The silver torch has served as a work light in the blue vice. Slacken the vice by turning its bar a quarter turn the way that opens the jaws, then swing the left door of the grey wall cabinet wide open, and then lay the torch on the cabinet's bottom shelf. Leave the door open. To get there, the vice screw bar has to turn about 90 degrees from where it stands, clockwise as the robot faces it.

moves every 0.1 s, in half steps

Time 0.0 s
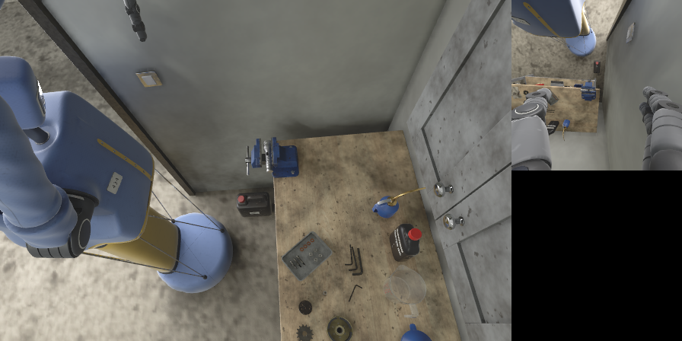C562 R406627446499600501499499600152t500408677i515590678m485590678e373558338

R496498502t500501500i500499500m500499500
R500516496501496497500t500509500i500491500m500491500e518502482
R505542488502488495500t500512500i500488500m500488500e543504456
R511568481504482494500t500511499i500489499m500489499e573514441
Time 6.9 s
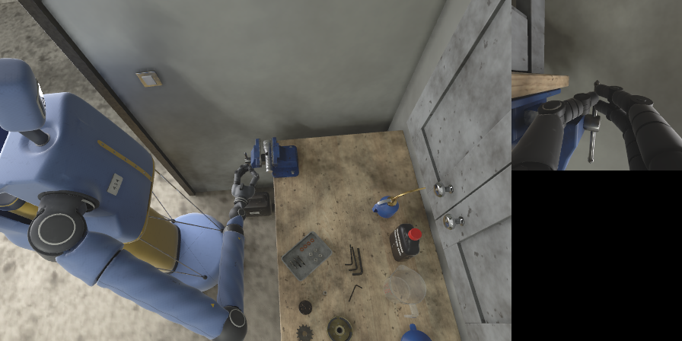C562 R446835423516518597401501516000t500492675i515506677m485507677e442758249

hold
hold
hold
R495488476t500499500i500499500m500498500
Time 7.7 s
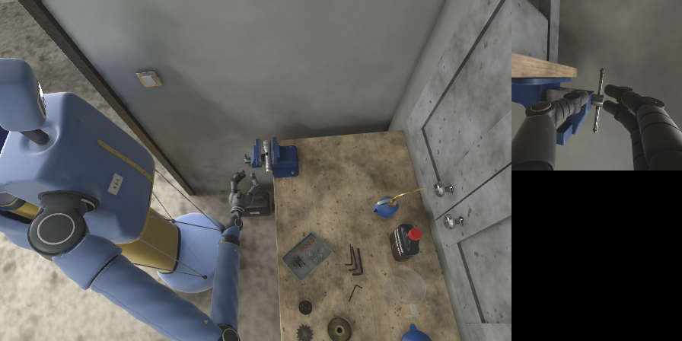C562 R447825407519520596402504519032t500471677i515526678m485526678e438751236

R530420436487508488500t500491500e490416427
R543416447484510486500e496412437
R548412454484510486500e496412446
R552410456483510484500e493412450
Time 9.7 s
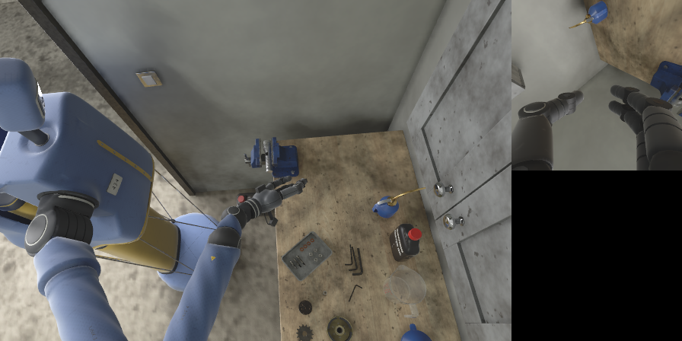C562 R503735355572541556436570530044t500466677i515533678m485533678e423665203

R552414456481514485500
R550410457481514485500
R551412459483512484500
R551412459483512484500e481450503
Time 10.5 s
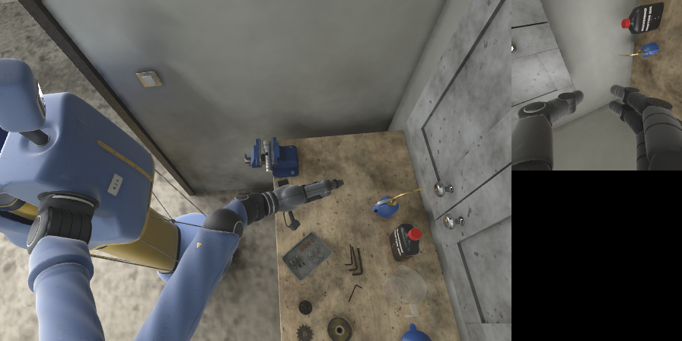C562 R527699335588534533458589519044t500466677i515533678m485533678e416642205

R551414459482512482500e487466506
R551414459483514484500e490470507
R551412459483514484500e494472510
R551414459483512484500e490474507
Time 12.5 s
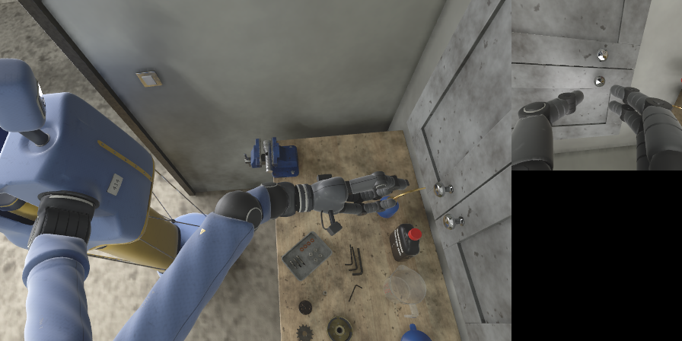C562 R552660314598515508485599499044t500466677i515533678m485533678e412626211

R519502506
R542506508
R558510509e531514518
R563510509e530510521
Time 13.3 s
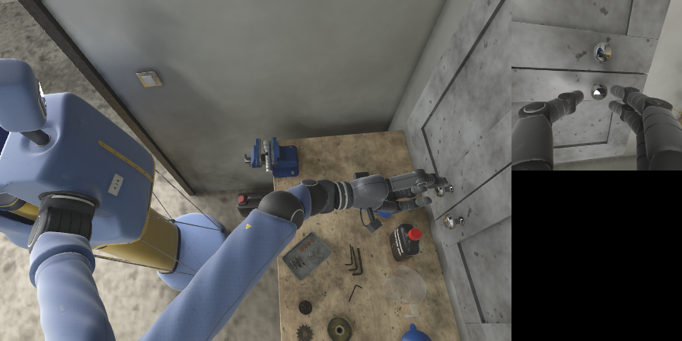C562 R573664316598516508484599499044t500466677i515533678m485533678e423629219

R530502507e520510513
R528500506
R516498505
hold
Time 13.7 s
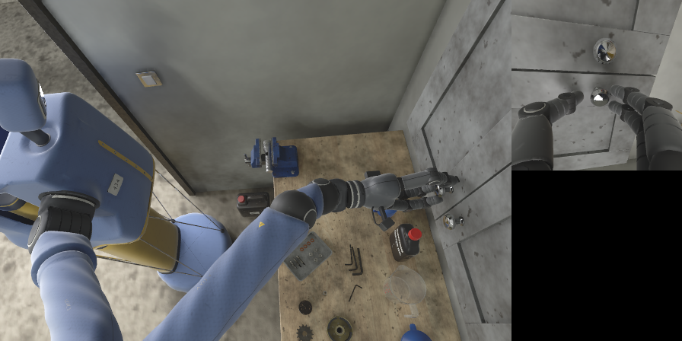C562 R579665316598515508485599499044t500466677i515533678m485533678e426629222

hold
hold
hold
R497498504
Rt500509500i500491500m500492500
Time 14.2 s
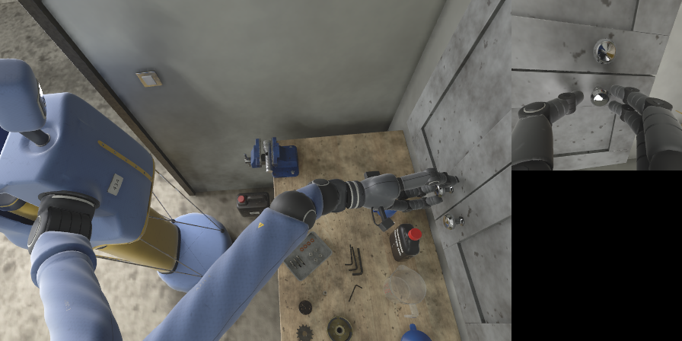C562 R579665316598515508485599499044t500466677i515533678m485533678e426629222

Rt500512500i500488500m500488500
Rt500511500i500489500m500488500
Rt500504498i500496498m500498499
Rt500512494i500489495m500493496
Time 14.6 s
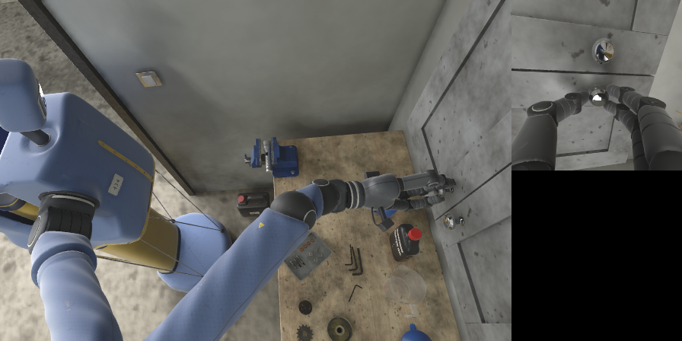C562 R579665316598515508485599499026t500476677i515526679m485524678e426630222

Rt500519491i500483493m500487494
R491496504500502500500t500520491i500481493m500484494
R479496506500504500500t500522490i500479492m500483494
R464496509500508500500
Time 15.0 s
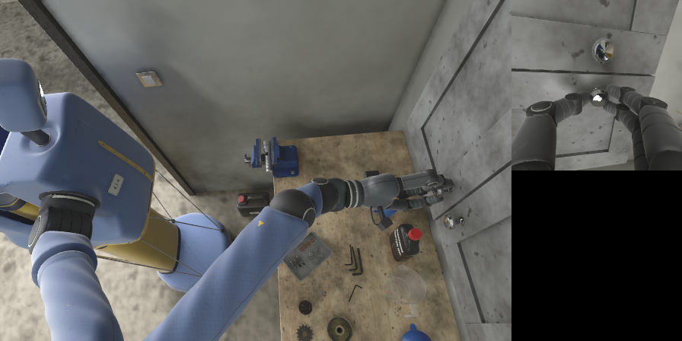C562 R578665316599515507485599499022t500478675i515525677m485522677e426629222

R450496512500512500500t500525489i500476492m500481494
R433496518500518500500e508478525
R417496526500524500500m500482493e519466547
R413496532498526501500e531462567
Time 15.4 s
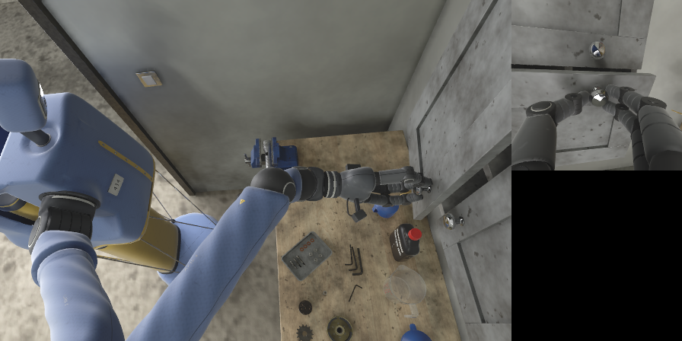C562 R566665319599515495485599502022t500478675i515524678m485521677e428624227

R419498538498526501500e541458587
R429498537498524501500e541456600
R441498534498520501500e534456599
R453496530498518501500e519448596
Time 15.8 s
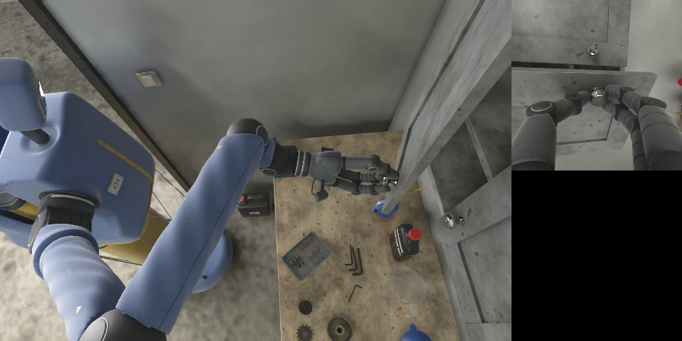C562 R551665325597515480485599504022t500478675i515524677m485521677e434614246

R456498529498516501500e495416612
R455498531498514501500e470390633
R453496532498514501500e457386647
R462496526498512501500e465422614
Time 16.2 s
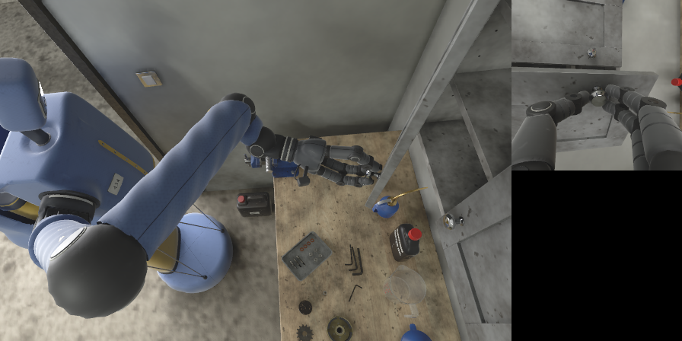C562 R543665331594515470486599506022t500478675i515524677m485521678e430593274

Re484468553
R493496499
hold
Ri500477492m500481491
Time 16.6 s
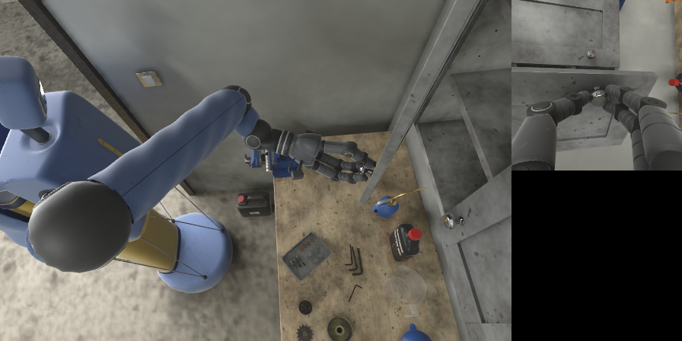C562 R542665332593515467486599506022t500478675i515524677m485521678e427588281

R489496501t500514495i500487497m500489496
R487496504t500501500i500499500m500499500e494494505
R487496504t500499500i500501500m500501500e487486513
R487496502t500498500i500502500m500502500e487486515
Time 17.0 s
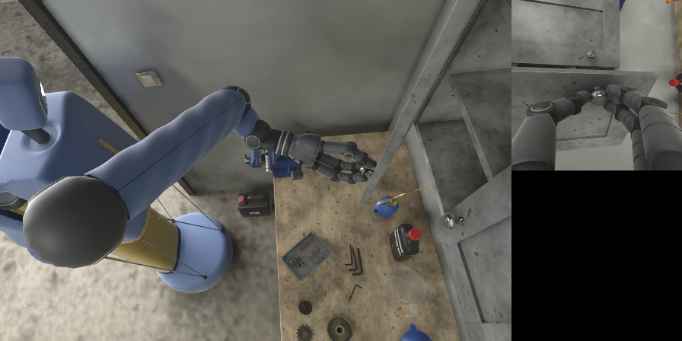C562 R541665333593515467486599506026t500476676i515526678m485524679e425586283

R485496501498496501500t500497499i500503499m500502499e493496490
R479496497498490501500t500493500i500506500m500507499e496510448
R469498495500482500500t500493500m500506498
R461500493499476498500t500494501m500505499
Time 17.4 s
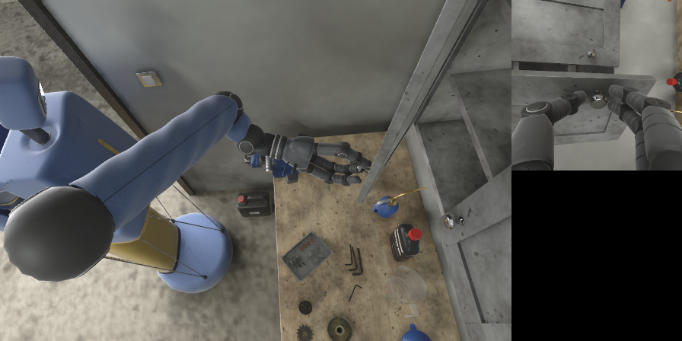C562 R537665332595515473486599504038t500470676i515531678m485531678e422586276

R454500494499474498500m500502500
R455498495499474498500m500500501
R463498494500474500500m500499500
R479500486499476498500e464556352
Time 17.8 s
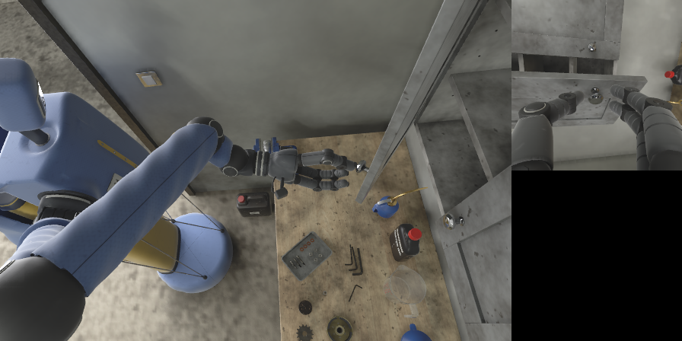C562 R529665330599514490486599501043t500467676i515532678m485533678e415589254

R490500476499476498500m500499500e462574343
R497500472501476497500e457590338
R500498469501478497500e454604340
R500498469501478497500e450610351
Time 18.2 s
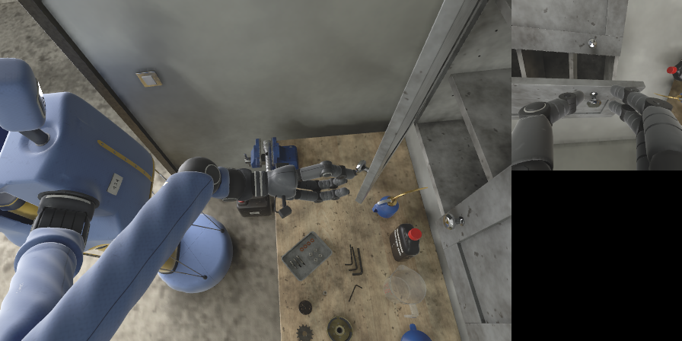C562 R529666324599512505488599500042t500467676i515532678m485532678e408604226

R503496470501478497500e448614360
R504496467500476496500e444620369
R505498460500472496500e438628375
R505496453502470495500e431628385
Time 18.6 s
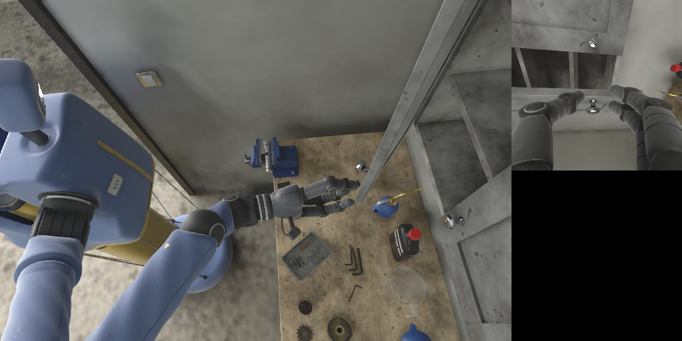C562 R530666316597511520490599498042t500467676i515532678m485532678e397624202

R513496451501466493500e440640398
R524500454501462493500e452648412
R541500462503460492500e469624437
R555500477503458492500
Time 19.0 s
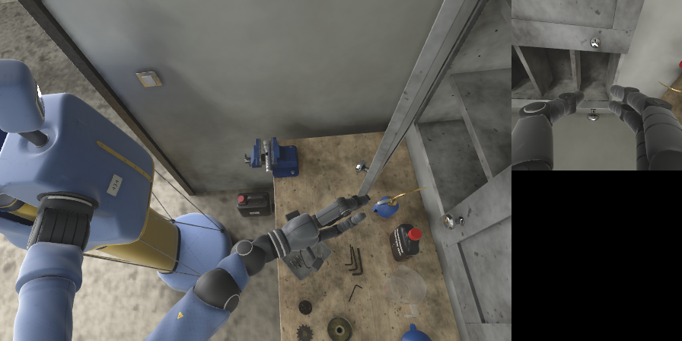C562 R535666307590507543494600497042t500467676i515532678m485532678e388648186

R563500491504458494500
R562500498504460494500
R555500508504466494500
R546502522502474495500e552524519
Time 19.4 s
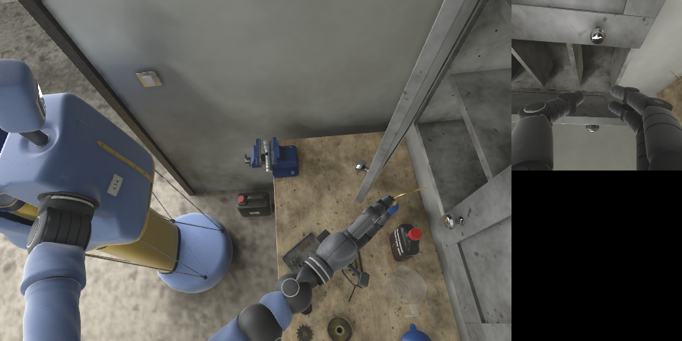C562 R548667306575503566498600498042t500467676i515532678m485532678e395654187

R540500536503478496500e556522523
R537502547502482499500
R535500552502484499500
R530500556501484497500
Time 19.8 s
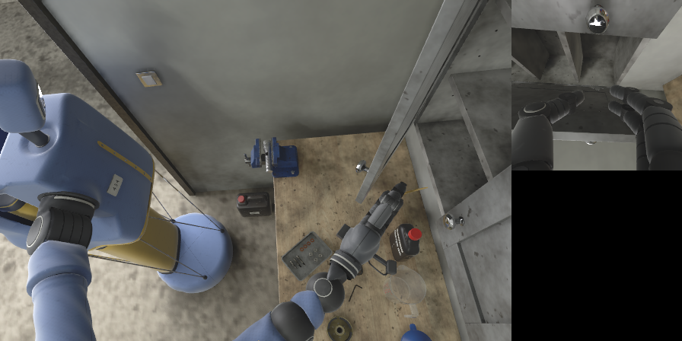C562 R557668315565501576499600499042t500467676i515532678m485532678e407656193

R503502555501486497500
R461498553502492499500
R432496552502494499500e487500491
R421494553e484496490
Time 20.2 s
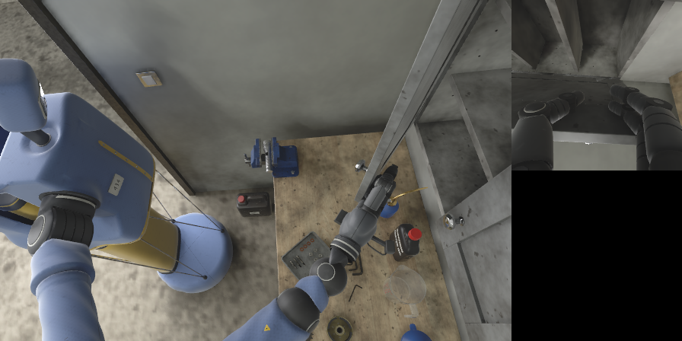C562 R552668326560499580500600500042t500467676i515532678m485532678e410656195

R422496559500494500500e487496493
R428500563498494501500
R437502567498494501500
R444500571500494500500
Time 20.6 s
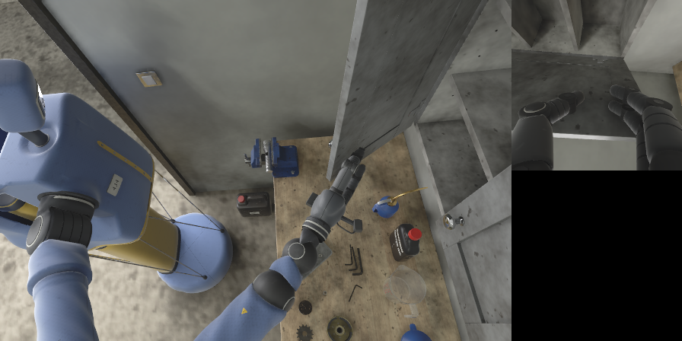C562 R537668339557500582500600500042t500467676i515532678m485532678e408654195

R445498574500494500500
R449496577500494500500e520490517
R455496576500494500500e524486521
R465498573500494500500e528488524
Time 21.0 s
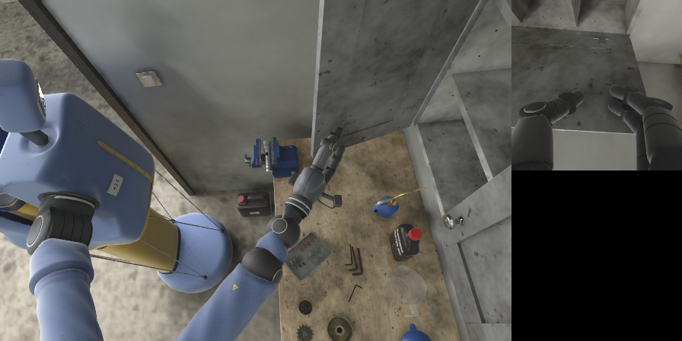C562 R527668354554500584500600500042t500467676i515532678m485532678e412652198

R471498568e530494525
R478498560500496500500e527494522
R482498554500496500500e528496524
R487498549499496498500e524496521
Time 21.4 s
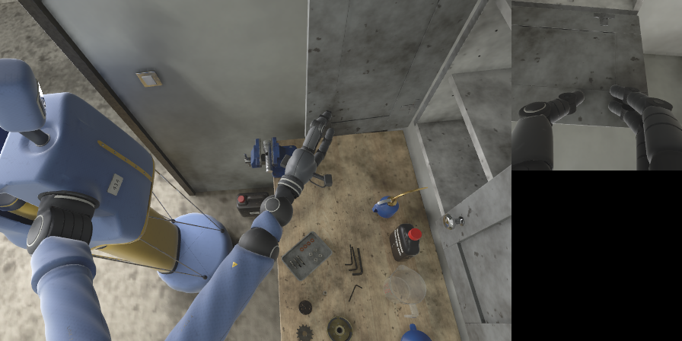C562 R523668367551500586500600500042t500467676i515532678m485532678e419649204

R489498546e524496521
R492498542500498500500
R493496539
R493496535500498500500
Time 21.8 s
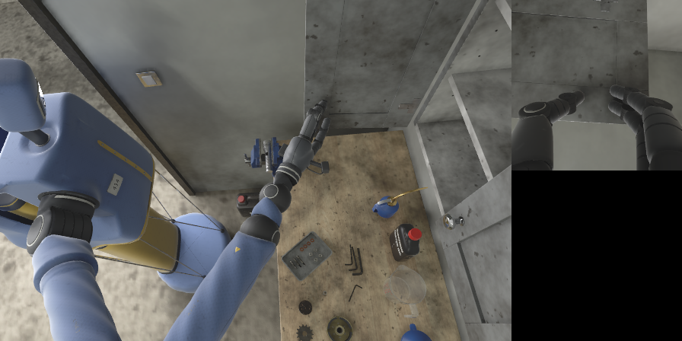C562 R521668375550500587500600500042t500467676i515532678m485532678e424647209

R495496525
R496498513
hold
hold
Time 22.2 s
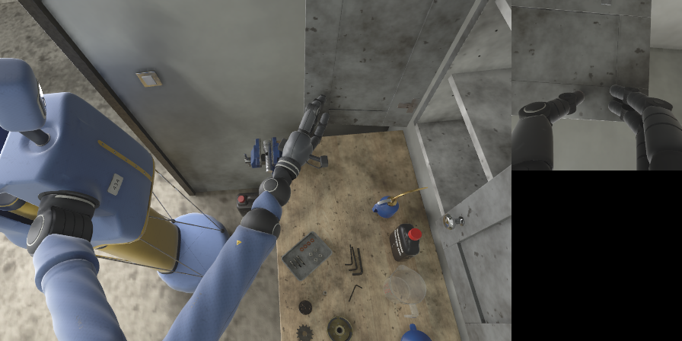C562 R521668378549500587501600500042t500467676i515532678m485532678e425647211

R495500498
R484514481
R471532463e470528462
R457556454500498500500e463540453
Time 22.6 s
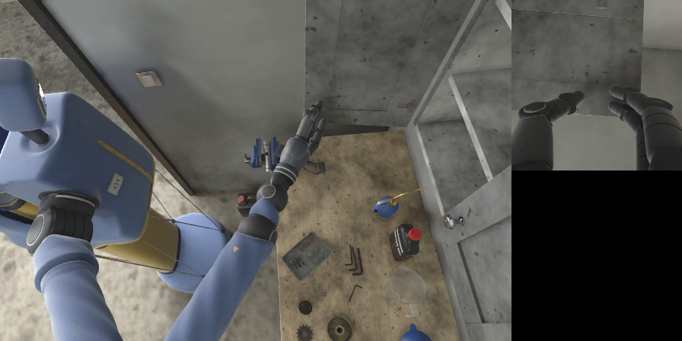C562 R518672374549500587501600500042t500467676i515532678m485532678e422650207

R450574458500496500500e467550456
R450592476497494499500e481556467
R454598494499492498500e496556479
R459604512497490499500e510556493
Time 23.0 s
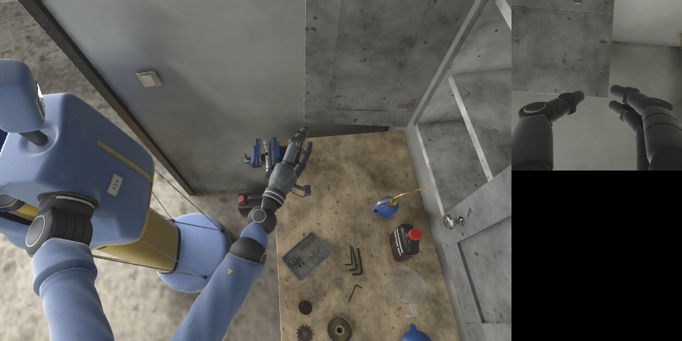C562 R508690368546500589501600500042t500467676i515532678m485532678e418660200

R462604521497490499500e519558502
R461602524497490499500e520554504
R460602522499490498500e524554508
R460602522499490498500e526554512
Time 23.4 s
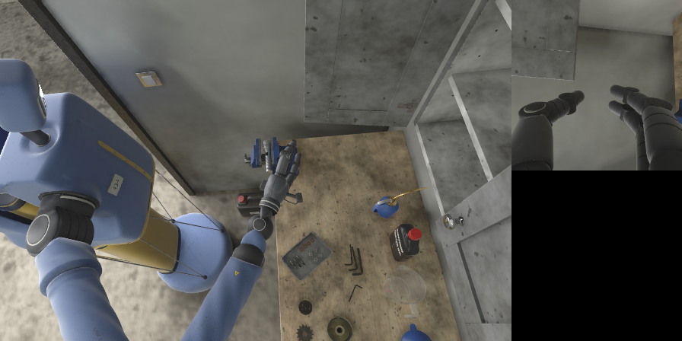C562 R500713372540501592502600498042t500467676i515532678m485532678e423671202

R462602521497490499500e525554514
R462604523498490501500e526556516
R462604523498490501500e528556520
R461602524497490499500e525558519
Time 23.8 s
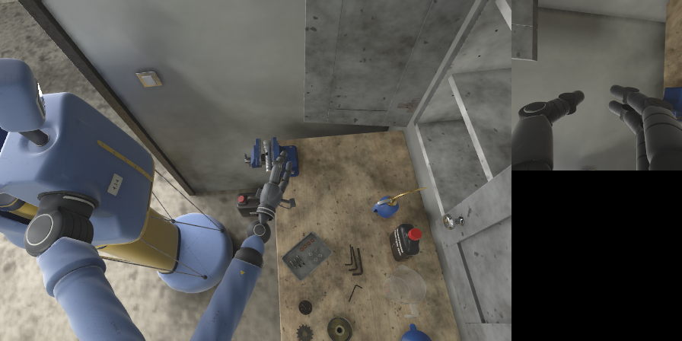C562 R493735376534502594502600497042t500467676i515532678m485532678e430682206

R462602523497490499500e525562519
R461602524499490498500
R462602521499492498500e524562526
R462602521497492499500e524558530
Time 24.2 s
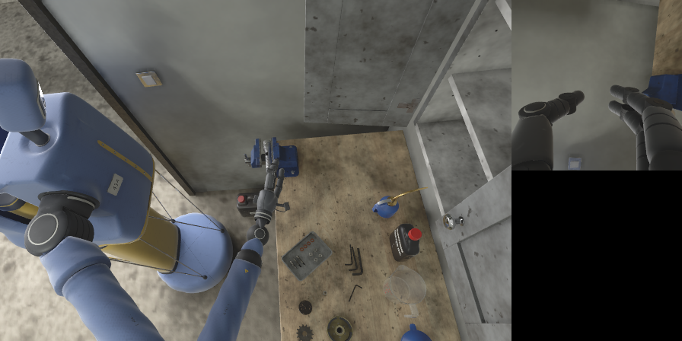C562 R485757381527502596504600497042t500467676i515532678m485532678e435695211

R462604523497490499500e524558530
R463604525497490499500e523562533
R467604523497492499500e521562534
R471604523497494499500e519568538
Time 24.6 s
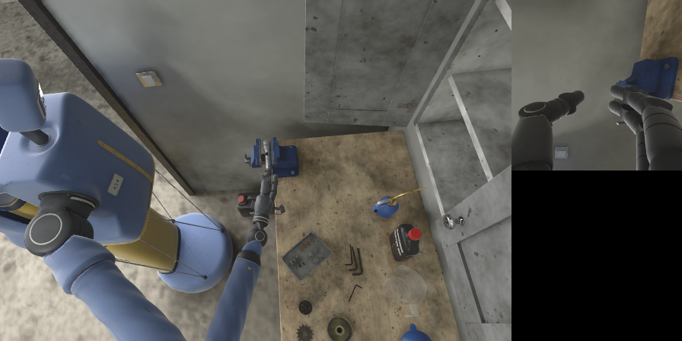C562 R477780385521504598504600495042t500467676i515532678m485532678e440708219

R479606524e518572540
R486604525500496500500e517574543
R490598525
R495580521e496570522
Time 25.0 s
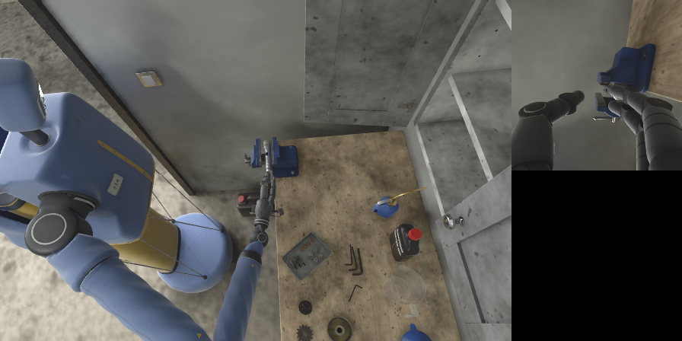C562 R474802390518503598505600496042t500467676i515532678m485532678e444723228

R496558515e483564506
R498528505e484536495
R497508504
hold
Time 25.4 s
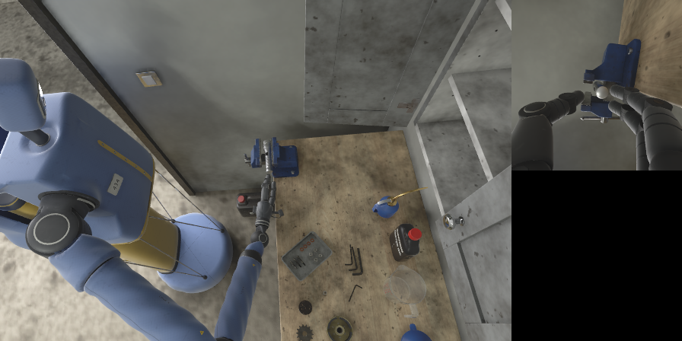C562 R474810392518503598505600496042t500467676i515532678m485532678e442732229

R499498503
hold
hold
R498498501
R499498498
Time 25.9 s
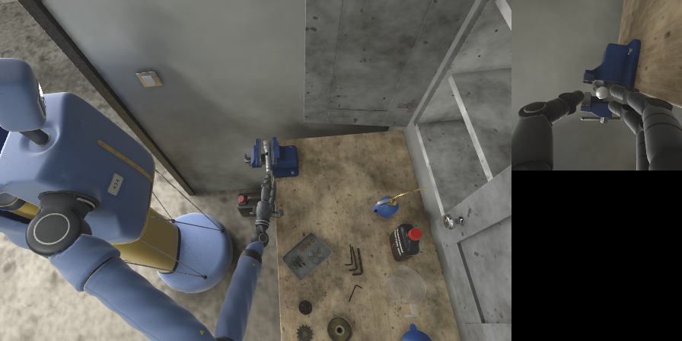C562 R474810392518504598505600495042t500467676i515532678m485532678e442732229

hold
hold
hold
R497504526e496522506
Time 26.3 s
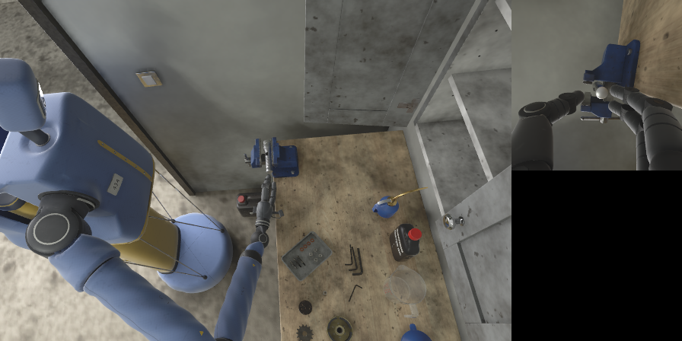C562 R474810391518504598505600495042t500467676i515532678m485532678e442732228

R495510547e495542516
R493512557e502542526
R493510553498500501500
R495504545
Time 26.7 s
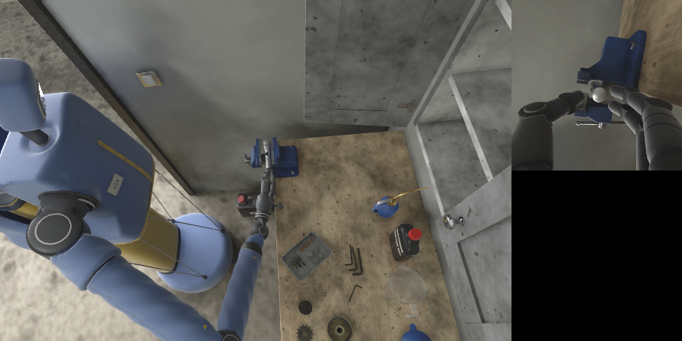C562 R474813401518504598504600495042t500467676i515532678m485532678e443739234

R497500539
R497498535
R497498535
R495498536
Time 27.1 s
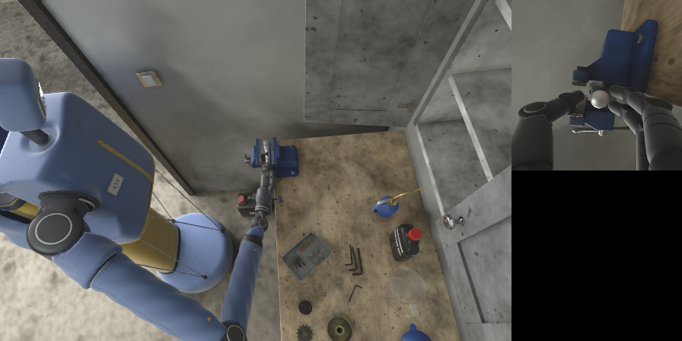C562 R473813409518504598504600495042t500467676i515532678m485532678e445742239

R496498533
R496498520
R497498508
hold
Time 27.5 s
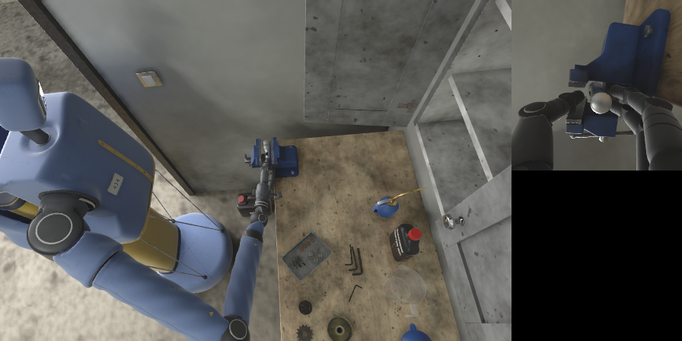C562 R473813413518505598504600495042t500467676i515532678m485532678e446743242

hold
Rt500504500i500496500m500495500
hold
Rt500505500i500496500m500495500
Rt500504500i500496500m500495500
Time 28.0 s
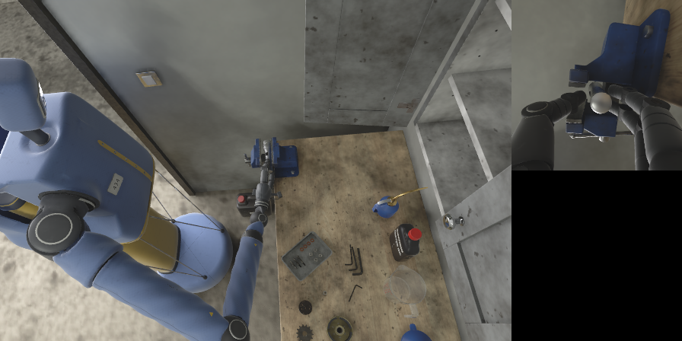C562 R473813413518505598504600495034t500471676i515528678m485528678e446743242

Rt500504500i500496500m500495500
Rt500504500i500496500m500495500
Rt500504500i500496500m500495500
Rt500504500i500496500m500495500
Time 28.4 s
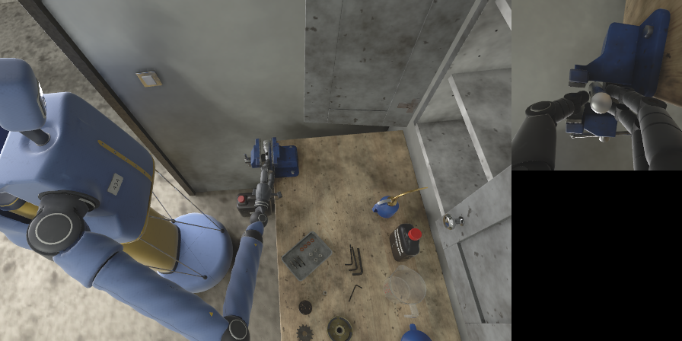C562 R473813413518505598504600495024t500476676i515524678m485522678e446743242

Rt500504500i500496500m500495500
Rt500499500i500496500m500499500
Rt500505498i500497499m500495498
Rt500517493i500489496m500487495
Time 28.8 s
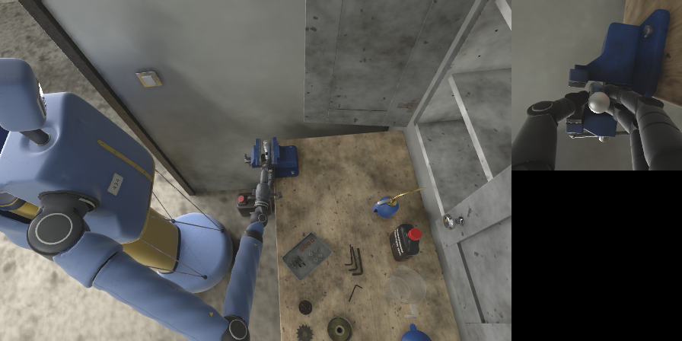C562 R473814413518505598504600495021t500477676i515521678m485520678e446743242

Rt500527487i500481492m500480491
Rt500528487i500479492m500478491
Ri500479491m500477490
hold
hold
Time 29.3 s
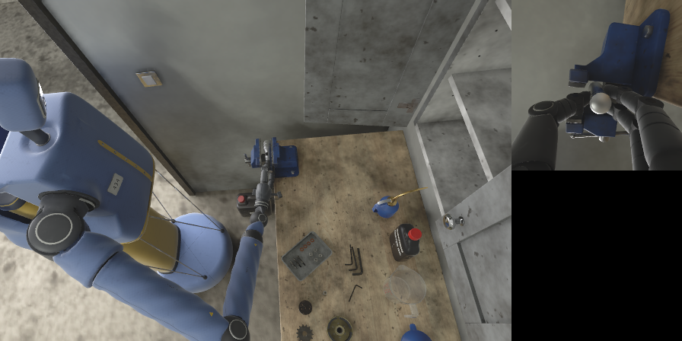C562 R473814413518505598504600494016t500480675i515520677m485519678e446743242

R496490493
R496482482e496484482
R495478471e493478472
R496478464e488480466
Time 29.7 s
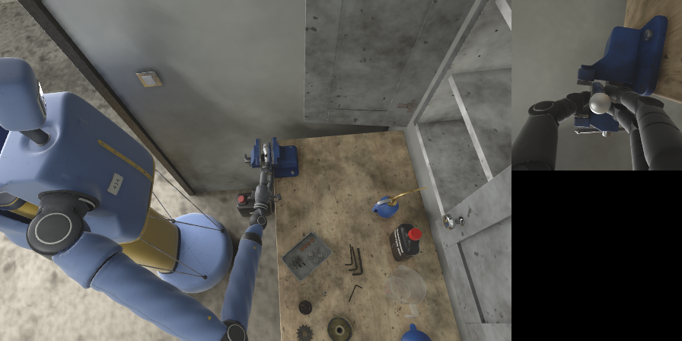C562 R473811408518505598504600494016t500480675i515520677m485519677e445740239

R497476459e485478461
R497468463502500499500e487474464
R498454470
R496438475
